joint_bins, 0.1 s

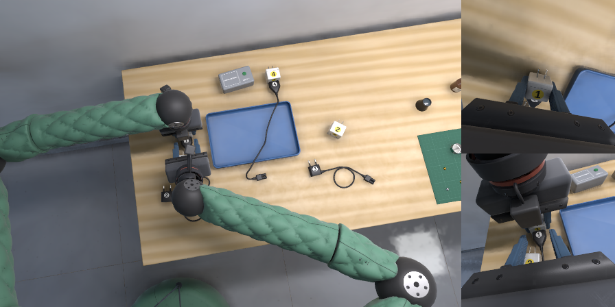R joints 84 18 -96 116 -148 65 74, 699 217 68, 62 46 -64, 60 -80 0, 45. L joints 68 50 -69 109 77 -98 -87, 738 248 30, 0 0 -100, 60 -80 0, 39. Torso joints 585. Camera 544 4 1042, 19 9 -98, 44 -90 0

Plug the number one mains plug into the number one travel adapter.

128 128 128 129 128 129 128 105 127 128 128 128 127 129 128 59 128
